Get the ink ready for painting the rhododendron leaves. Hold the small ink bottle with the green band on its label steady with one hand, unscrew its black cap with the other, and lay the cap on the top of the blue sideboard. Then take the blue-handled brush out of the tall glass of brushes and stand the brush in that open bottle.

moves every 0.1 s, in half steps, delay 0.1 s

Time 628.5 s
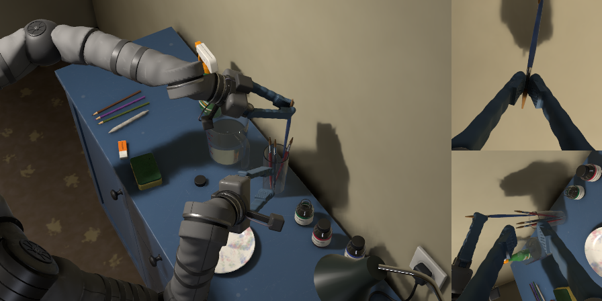C551 R516755442545552572499581442030e463801390 L531744486587549511490496599005e397714508

L493476486454492502500
L488522482430488505500
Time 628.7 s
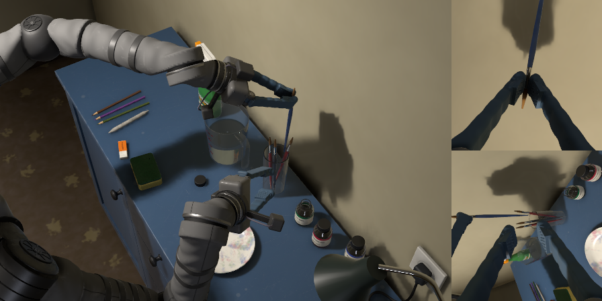C551 R516755442546552572499581442030e463801390 L531738485586550509488504599005e397713508

L486550477412486508500
L484564471398484509500
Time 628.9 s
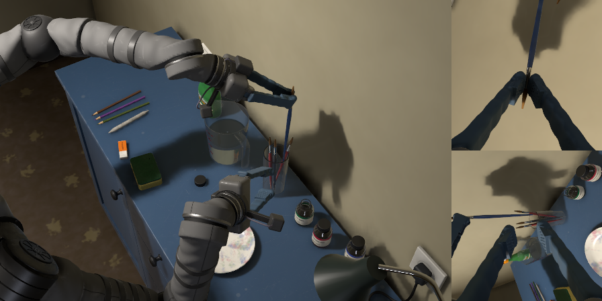C551 R516755442545552572499581442030e463801390 L530741484585553501484524596005e396718510

L483568469394482510500
L482566471392482509500
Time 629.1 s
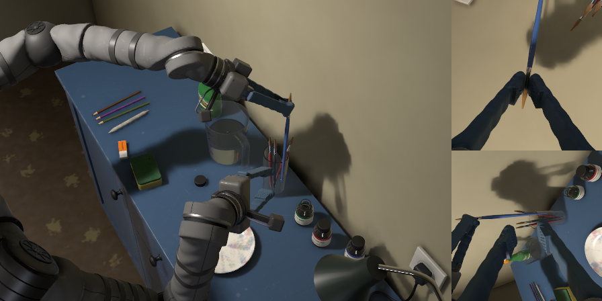C551 R516755442545552572499581442030e463801390 L529746481584554489478552583005e395727513

L483566469393482507500
L482566471392482509500
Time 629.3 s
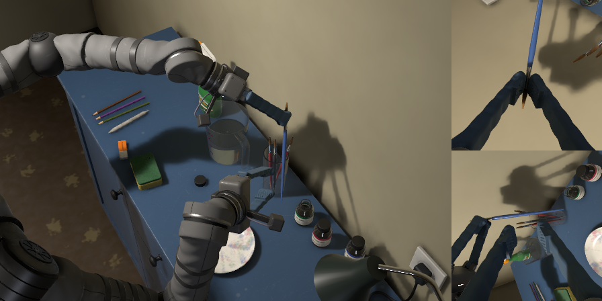C551 R516755442545552572499581442030e463801390 L527752478583550477472574561005e393738515

L482566471394482510500
L482564471394482510500
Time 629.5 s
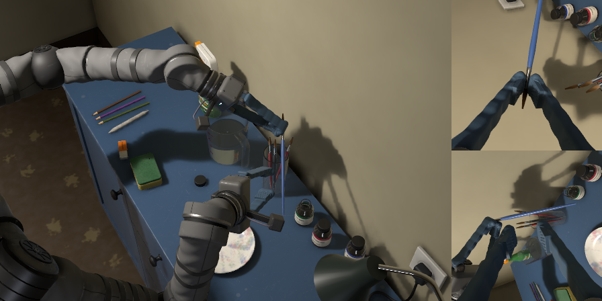C551 R516755442545552572499581442030e463801390 L526758475584543466467589532005e391750515

L483564473395482508500
L484560476397482507500
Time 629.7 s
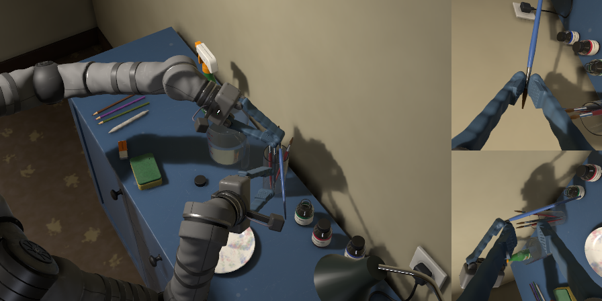C551 R516755442545552572499581442030e463801390 L524763473585534459463593501005e388762513

L486556477404484507500
L488546482422486506500
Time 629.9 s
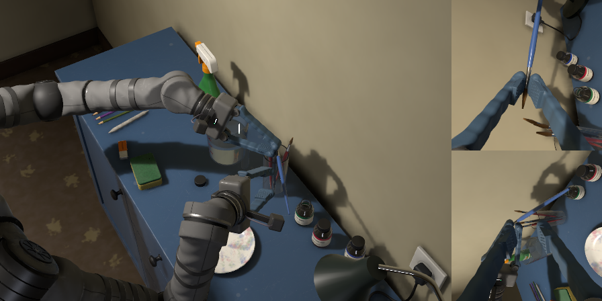C551 R516755442545552572499581442030e463801390 L523769471586522455462588471005e384774509

L490536487442490504500
L495520491467494501500
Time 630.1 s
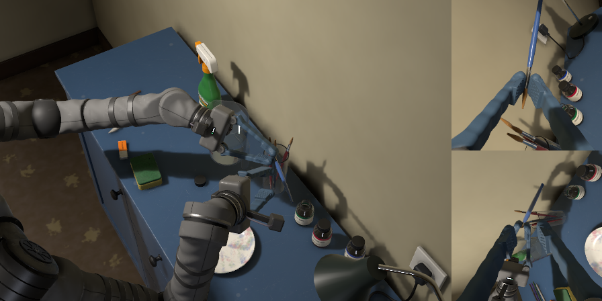C551 R516755442545552572499581442030e463801390 L522773469588513454462578450005e382781504

hold
hold
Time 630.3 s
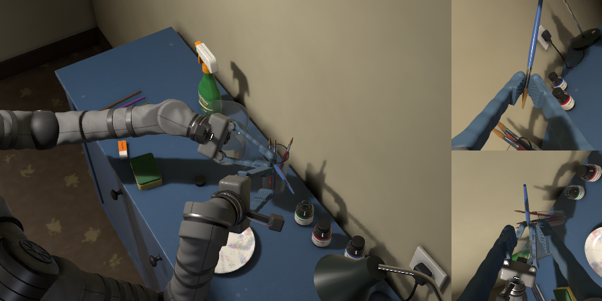C551 R516755442545552572499581442030e463801390 L521774469589509454463573442005e381783502

hold
R508508512502500501500
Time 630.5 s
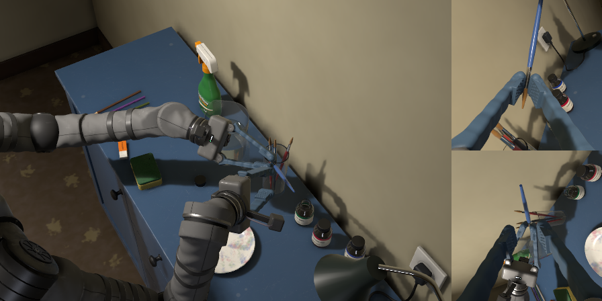C551 R516755442545552572499581442030e463801390 L521774469589509454463572442005e381783502

R515518521 L500500500500500500500
R525528534504498502500
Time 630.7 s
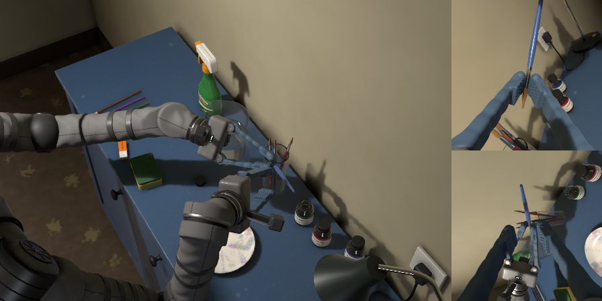C551 R516755443545552572499582442030e462802392 L521774469589509454463572442005e381783502

R527532539504500502500
R528532542504500502500e461506568
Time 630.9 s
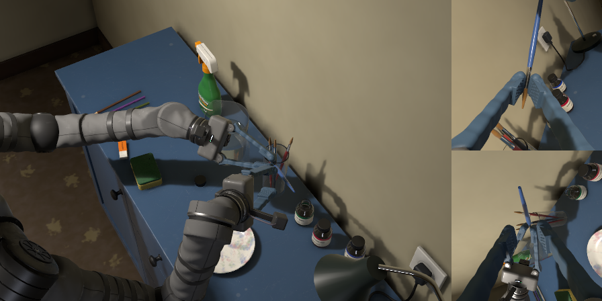C551 R519758446545551573499582443030e459803397 L521774469589509454463572442005e381783502

R525532543e461502572
R523528538e467498564
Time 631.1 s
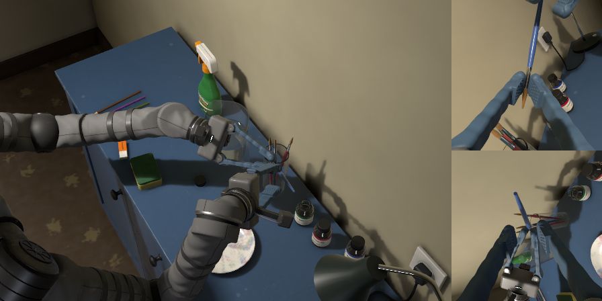C551 R521761449544551574499583444030e455803403 L521774469589509454463572442005e381783502

R519522532500500500500
R513514521
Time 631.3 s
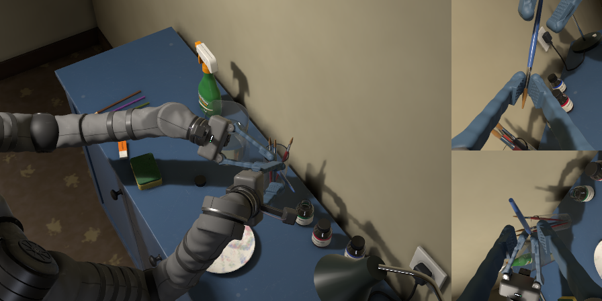C551 R523763453544551574499583444030e453803407 L521774469589509454463572442005e381783502

hold
hold
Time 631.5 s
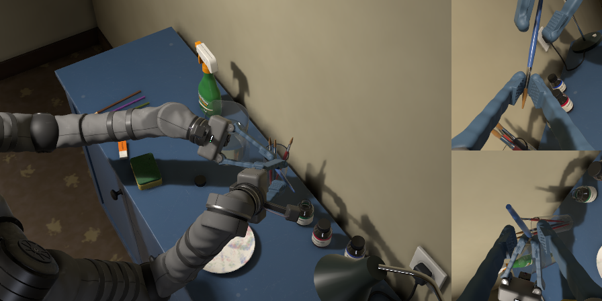C551 R524764455544551574499583444030e452803409 L521774469589509454463572442005e381783502

R500500500500502500470
hold
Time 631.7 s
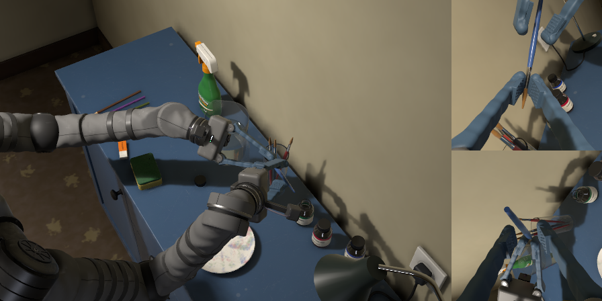C551 R524765455544551574499583444030e452803409 L521774469589509454463572442005e381783502

hold
hold
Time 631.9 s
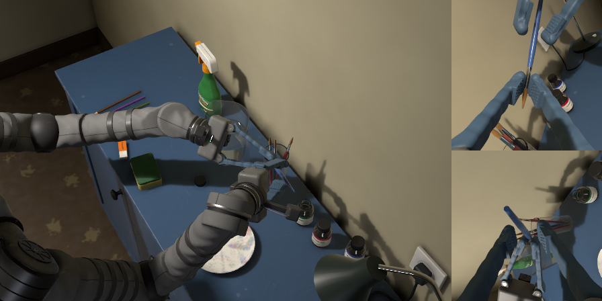C551 R524765455544551574498583444030e452803409 L521774469589509454463572442005e381783502

hold
hold
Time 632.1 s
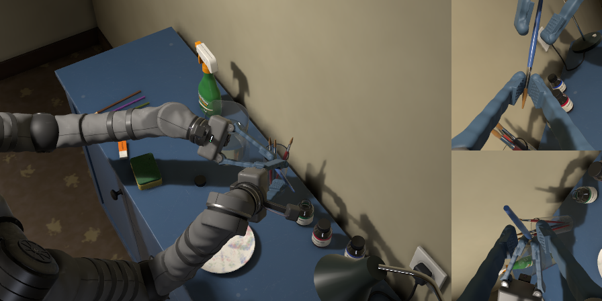C551 R524765455545551574498583444008e452803409 L521774469589509454463572442005e381783502

hold
hold
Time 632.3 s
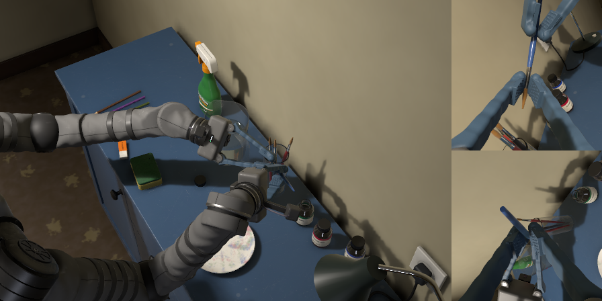C551 R524765455545551574498583444006e452803409 L521774469589509454463572442005e381783502

hold
hold
L500500500500500500534
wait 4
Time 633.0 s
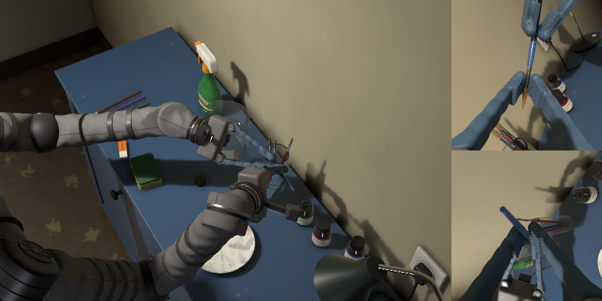C551 R524765455545551574498583444006e452803409 L521774469588509454463572442008e381783502

hold
hold
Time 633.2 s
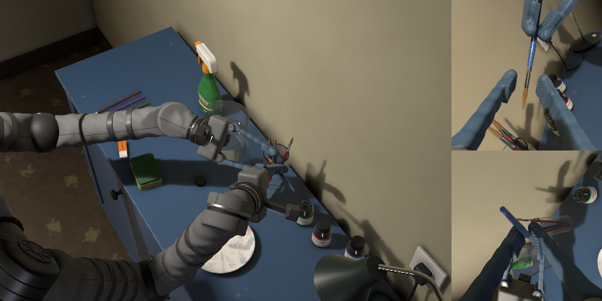C551 R524765455545551574498583444006e452803409 L521774469589509454463572442040e381783502

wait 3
L490498504
L475498513
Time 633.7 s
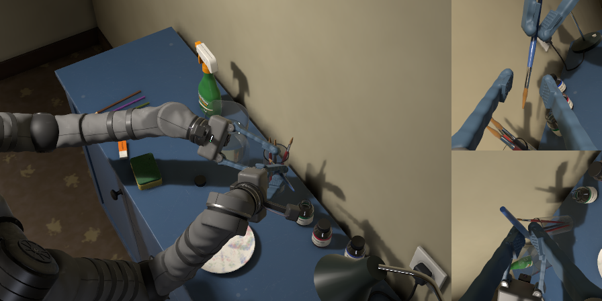C551 R524765455544551574498583444006e452803409 L521774469589509454463572442040e381783503

R504502502494496498500 L455498524503498503540
R508506508485492494500 L441498536507496509540
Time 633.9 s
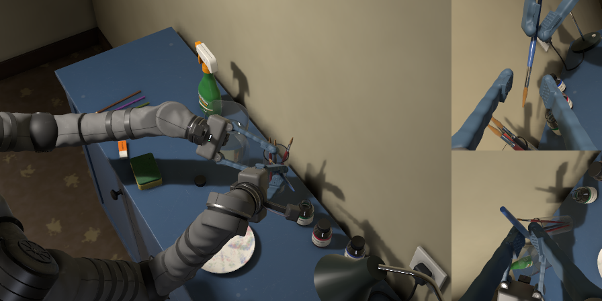C551 R524765455544551574498583444006e452803409 L519774470589509455463572442040e378785505

R520514515472482488500e540484478 L437500541517492522540
R529522525456474481500e557472474 L441504547529488538540
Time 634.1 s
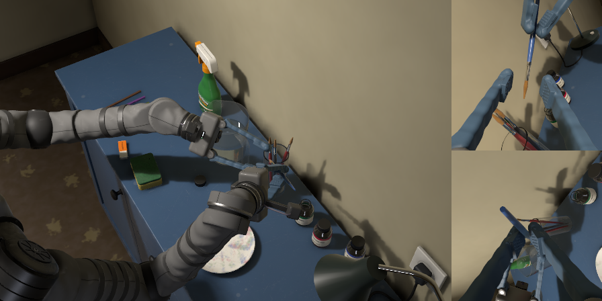C551 R525765455543554572501580440006e455802407 L514774473589513456462572443040e373784511

R540526534444466474500e574460464 L447510549539484551540
R545532538434460470500 L452514558546478561540
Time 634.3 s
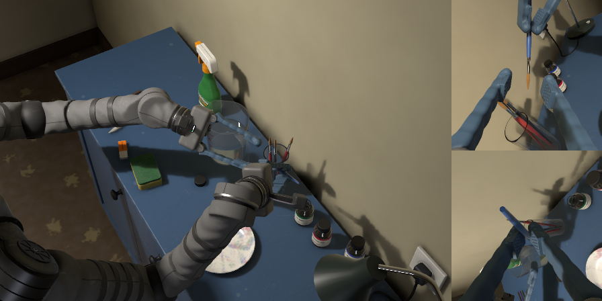C551 R528767458541561568511571430006e461798404 L508775477588527461455572448067e372777519

R550536541430458466500 L453514560549476564521
R553540540427456467500 L453512560550476562500
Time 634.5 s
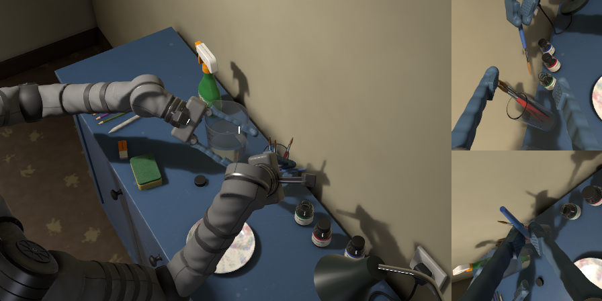C551 R532770461539570560526554420006e469793400 L504776481584547472446570454080e374767524

R555544538431458469500 L457510551544480555500
R556550537438462472500e532454522 L463508541535484545500
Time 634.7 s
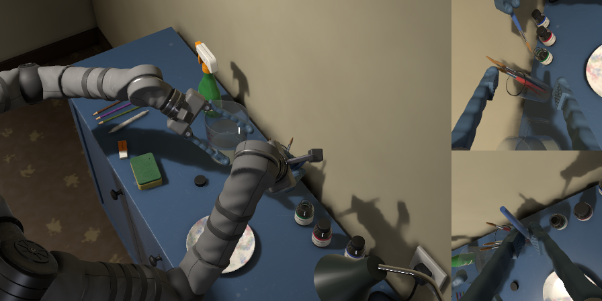C551 R536773465539578548541532415006e475787398 L500777487576564486437566460092e377755527

R551552534454470476500 L476506527524490532500
R538546529470480483500 L487502514512494518500
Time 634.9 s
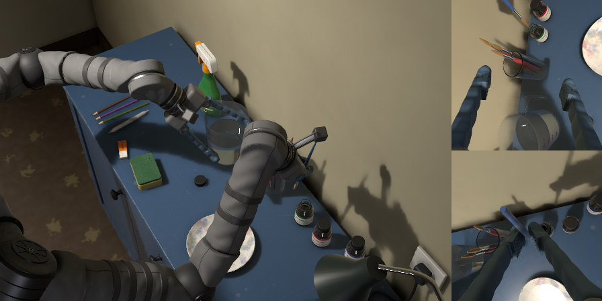C551 R541778468541583538553512416006e477784401 L497778490567574496430562463100e380747527

R525532519483490489500 L496500505
R512518512
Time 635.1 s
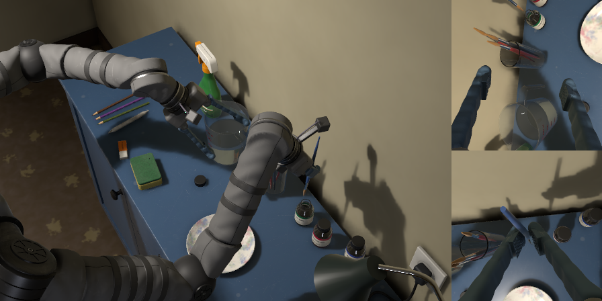C551 R545782470543584533558503418006e476784403 L496778491564577499428559464100e381745527

hold
hold
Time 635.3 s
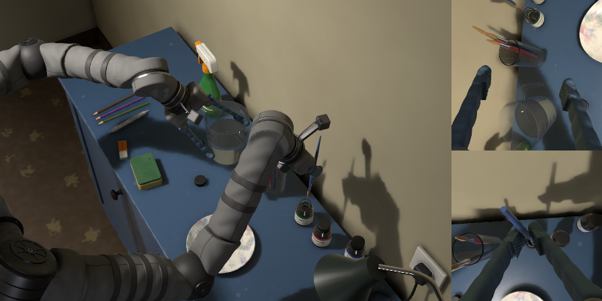C551 R546783471544584532559500419006e475784404 L496778491564577499428559464100e381745527

hold
hold
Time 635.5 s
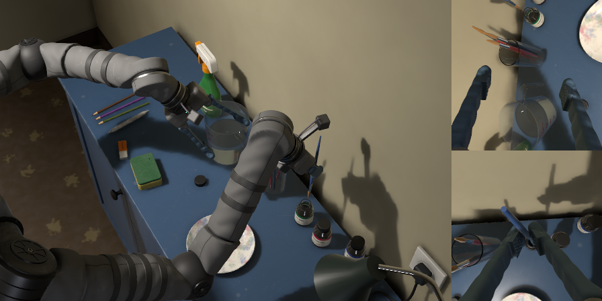C551 R546783471544584532558500419006e475784404 L496778491563577499428559464100e381745527

R494512498
R491528496
R492546494
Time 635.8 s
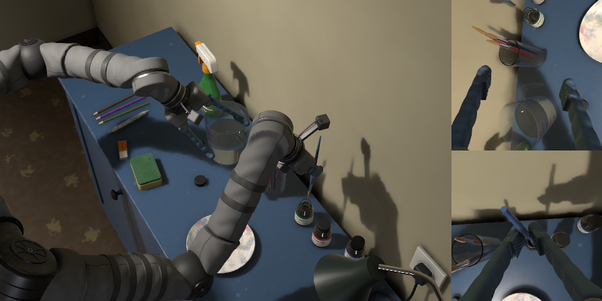C551 R545784471544584532558500419006e474786404 L496778491563577499428559464100e381745527

R495558496e463538506
R496566498e454542517
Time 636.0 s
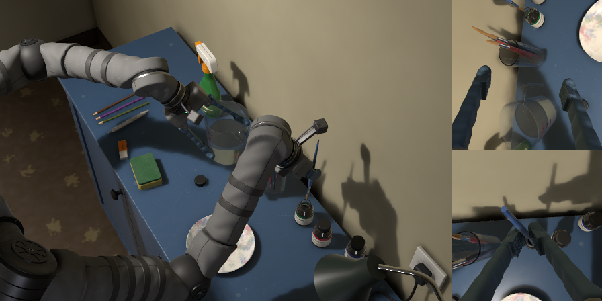C551 R544788470544584532558500419006e472789404 L496778491563577499428559464100e381745527

R497568497e452540517
R494564498
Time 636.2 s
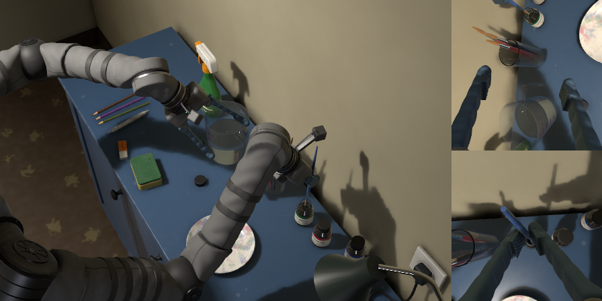C551 R544794470544584532559501419006e467793405 L496778491563577499428559464100e381745527

R497556497
R496544498
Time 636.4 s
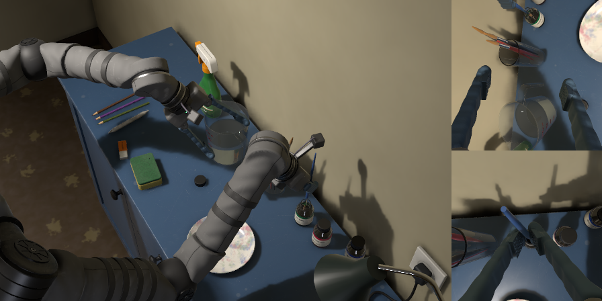C551 R544800470544584532559500419006e464795406 L496778491563577499428559464100e381745527

R499534497500500500529
R498520499
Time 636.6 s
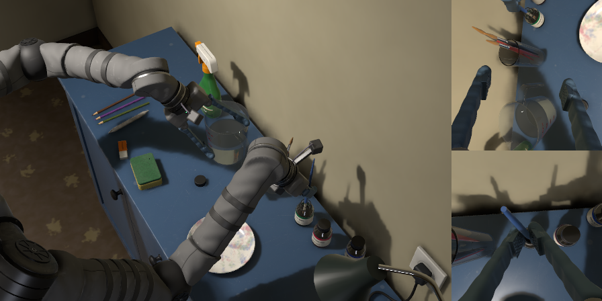C551 R544803470544584532558500419006e462797406 L496778491563577499428559464100e381745527

hold
hold
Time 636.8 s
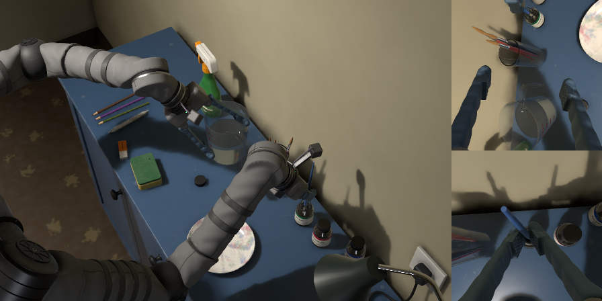C551 R544805470544584532559500419008e461797406 L496778491563577499428559464100e381745527

R500500500
hold
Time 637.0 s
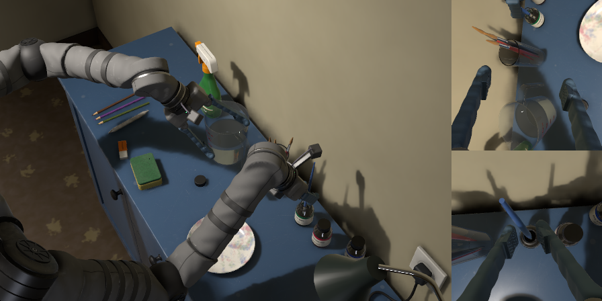C551 R543805470544584532559500419036e461798406 L496778491563577499428559464100e381745527

hold
hold
